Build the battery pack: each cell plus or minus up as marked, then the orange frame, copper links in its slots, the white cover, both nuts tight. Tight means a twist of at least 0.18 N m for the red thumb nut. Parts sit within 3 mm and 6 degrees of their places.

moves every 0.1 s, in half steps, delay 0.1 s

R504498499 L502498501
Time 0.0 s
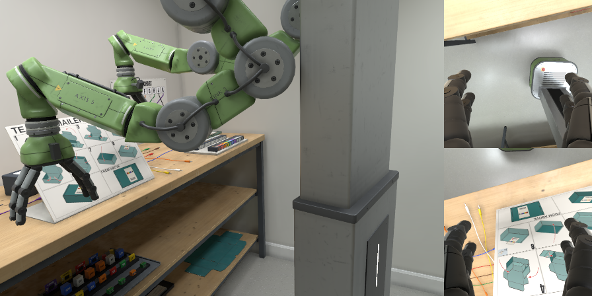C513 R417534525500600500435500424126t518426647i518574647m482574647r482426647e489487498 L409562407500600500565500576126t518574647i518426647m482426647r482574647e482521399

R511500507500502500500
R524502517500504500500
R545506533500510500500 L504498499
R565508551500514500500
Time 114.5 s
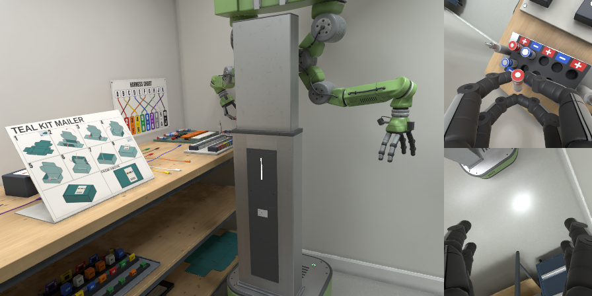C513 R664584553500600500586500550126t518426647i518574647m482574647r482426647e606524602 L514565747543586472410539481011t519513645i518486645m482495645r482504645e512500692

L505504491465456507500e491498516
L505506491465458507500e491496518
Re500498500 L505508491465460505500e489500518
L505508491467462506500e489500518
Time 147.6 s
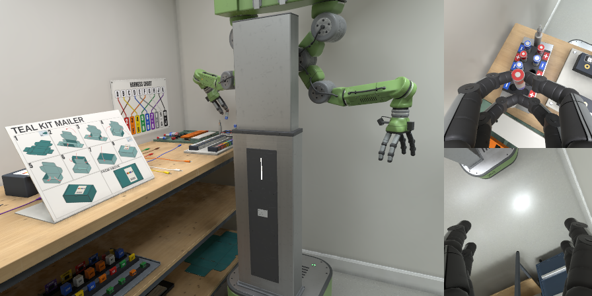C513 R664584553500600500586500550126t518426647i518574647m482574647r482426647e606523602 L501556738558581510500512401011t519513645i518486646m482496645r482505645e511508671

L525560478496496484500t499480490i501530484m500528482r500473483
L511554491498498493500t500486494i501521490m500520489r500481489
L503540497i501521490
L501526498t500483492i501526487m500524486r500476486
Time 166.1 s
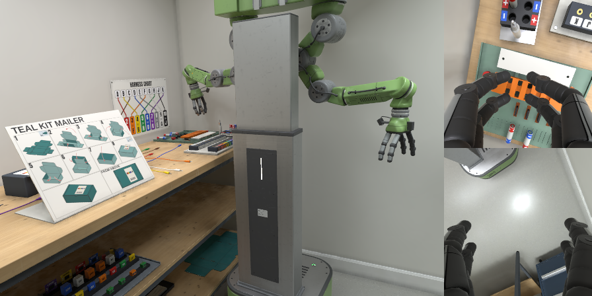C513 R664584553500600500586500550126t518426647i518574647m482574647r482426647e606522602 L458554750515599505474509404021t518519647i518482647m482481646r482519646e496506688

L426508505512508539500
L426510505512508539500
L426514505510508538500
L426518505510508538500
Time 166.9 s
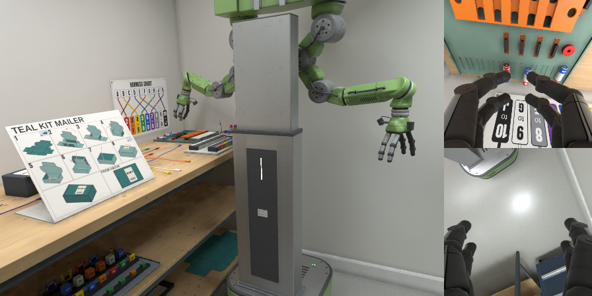C513 R664584553500600500586500550126t518426647i518574647m482574647r482426647e606523602 L425561754466592520460505409021t518519647i518482647m482481646r482519646e497518685

L435562503511508536500
L449552503509506527500
L468536502505504518500
L487518501504502509500
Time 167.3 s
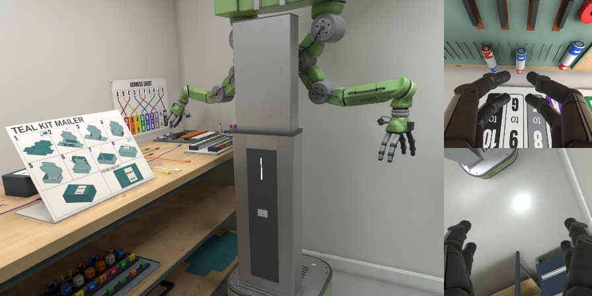C513 R664584553500600500586500550126t518426647i518574647m482574647r482426647e606524602 L410572755447580528454501411021t518519647i518482647m482481646r482519646e497524682

L499508498
L503500497501500502500
hold
hold
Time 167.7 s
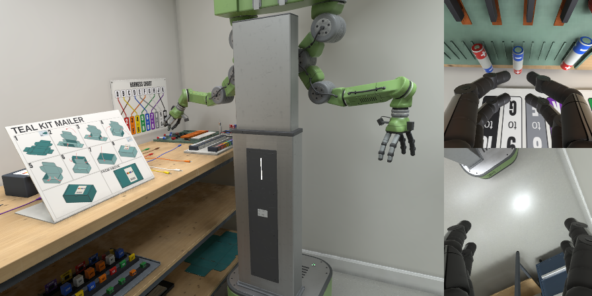C513 R664584553500600500586500550126t518426647i518574647m482574647r482426647e606524602 L408575755443577530453500412021t518519647i518482647m482481646r482519646e497525681

hold
hold
L501502498
hold
hold
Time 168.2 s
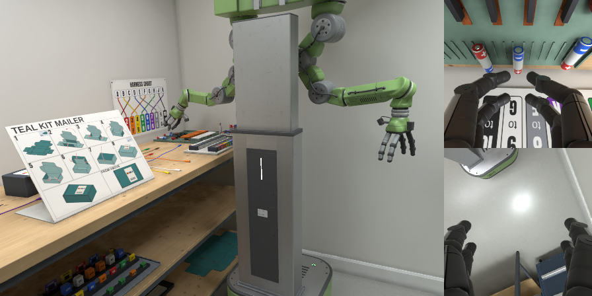C513 R664584553500600500586500550126t518426647i518574647m482574647r482426647e606524602 L408575755443577530453500412021t518519647i518482647m482481646r482519646e497525681

L502498501
hold
hold
L501506498
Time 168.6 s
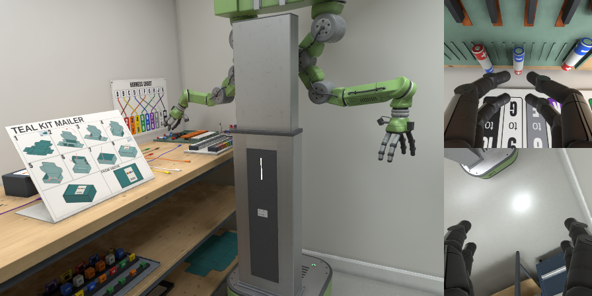C513 R664584553500600500586500550126t518426647i518574647m482574647r482426647e606524602 L408575756443577530453500412021t518519647i518482647m482481646r482519646e497525681

L501516498
L502526499
L502532501
L502530501
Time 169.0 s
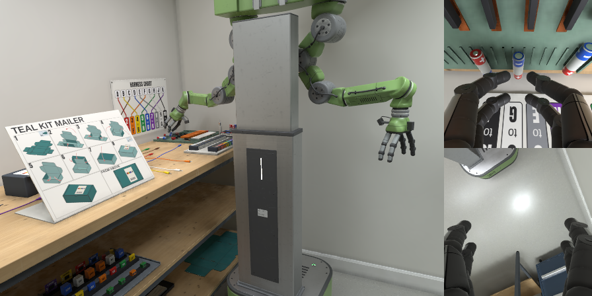C513 R664584553500600500586500550126t518426647i518574647m482574647r482426647e606524602 L408580756443577530453500412021t518519647i518482647m482481646r482519646e497526682

L502522499
L502514499
L501508498
hold
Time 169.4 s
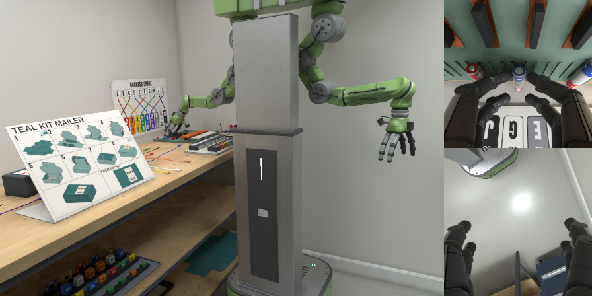C513 R664584553500600500586500550126t518426647i518574647m482574647r482426647e606524602 L408584756443577530453500412021t518519647i518482647m482481646r482519646e497526682

hold
L502500499t500497500i500503500m500502500r500498500
Lt500495500i500505500m500504500r500496500
Le498508501
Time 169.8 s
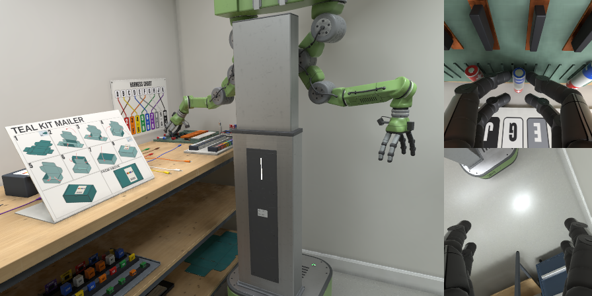C513 R664584553500600500586500550126t518426647i518574647m482574647r482426647e606524602 L408585756443577530453500412018t518517647i518483646m482482646r482518646e497526682

Lt501500500i500505500m500504500r500496500
Li500500499m500504500r500496500
Lt500500499i500499499m500504500r500496500
Lm500504500r500496500
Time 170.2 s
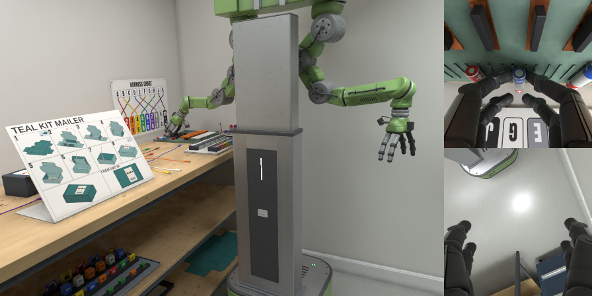C513 R664584553500600500586500550126t518426647i518574647m482574647r482426647e606524602 L408585756443577530453500412016t519517647i518485647m482487646r482513646e497527682

L501498498m500505500r500496500
Lr500496500
Li500499500m500505500r500496500
Lm500505500r500495500
